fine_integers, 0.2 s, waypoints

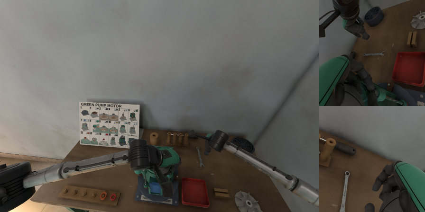R 509 -199 144, 0 0 -100, 94 -34 0, 12, tips 17 28 106, 17 66 108, 6 43 74, -10 40 66, -21 39 60. L 335 -4 215, 1 0 -100, -67 75 -1, 0, tips 17 -35 106, 19 -56 108, 7 -45 63, -10 -43 57, -22 -42 51. Base. Camera 98 10 693, 82 9 -57, 11 -99 0
50936,-19881,14405,25724,17993,36,1209,1712,2758,10647,1734,6616,10760,635,4319,7419,-1008,4013,6594,-2102,3944,5958,33501,-409,21451,-11153,29288,-95,0,1711,-3525,10620,1947,-5554,10799,672,-4479,6345,-1000,-4289,5651,-2181,-4175,5094,0,0,0

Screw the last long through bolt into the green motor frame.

50939,-19882,14406,25724,17993,35,1232,1645,2789,10639,1703,6634,10796,633,4328,7438,-1011,4011,6591,-2073,3946,5972,33415,-425,21420,-8954,30040,-102,6,1891,-4423,10202,2060,-4659,10280,670,-4481,6336,-1016,-4304,5639,-2150,-4176,5080,-12,-11,-2
